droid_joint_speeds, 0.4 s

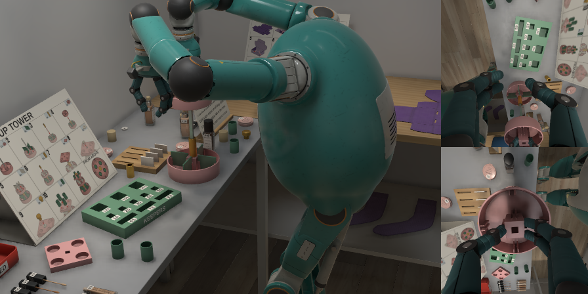R joints 117 24 -69 92 108 -96 -86, 344 97 278, -3 -2 -100, -100 -2 3, 26, tips 0 -21 145, 12 22 146, -12 22 146. L joints 86 99 -48 122 -65 101 40, 339 332 303, 0 0 -100, 99 -16 0, 36, tips 0 27 145, 12 -26 147, -12 -26 146. Torso joints 468. Base. Camera -414 1702 914, 35 -84 -42, -93 -37 -4

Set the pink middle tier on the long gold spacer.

[-0.04, -0.01, -0.02, 0.03, -0.04, 0.03, 0.02, 0.91, 0.000, 0.000, 0.000, 0.000, 0.000, 0.000, 0.000, 0.000, 0.000, 0.00, 0.00, 0.00, 0.00, 0.00, 0.00, 0.00, 0.72, 0.000, 0.000, 0.000, 0.000, 0.000, 0.000, 0.000, 0.000, 0.000, 0.000, 0.000, 0.000, 0.000]
